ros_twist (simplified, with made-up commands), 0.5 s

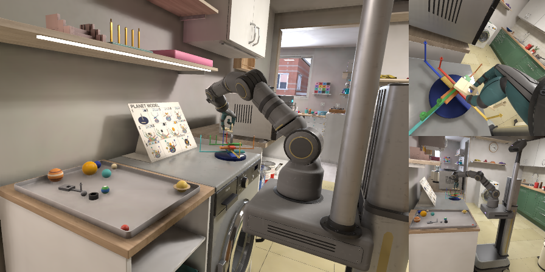R 464 -348 163, 17 -16 -97, -67 -74 0, 13, tips 13 21 104, 12 56 105, 6 37 53. Base. Camera -19 799 348, 46 -87 -18, -88 -48 5

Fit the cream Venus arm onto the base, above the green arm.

twist: {linear: {x: -0.008, y: -0.059, z: -0.017}, angular: {x: 0.01, y: 0.01, z: -0.18}}
gripper: {position: 0.000}
thumb: {thumb_x: 0.000, thumb_y: 0.000, thumb_z: 0.000}
index: {index_x: 0.000, index_y: 0.000, index_z: 0.000}
middle: {middle_x: 0.000, middle_y: 0.000, middle_z: 0.000}
cmd_vel: {linear: {x: 0.000, y: 0.000}, angular: {z: 0.000}}
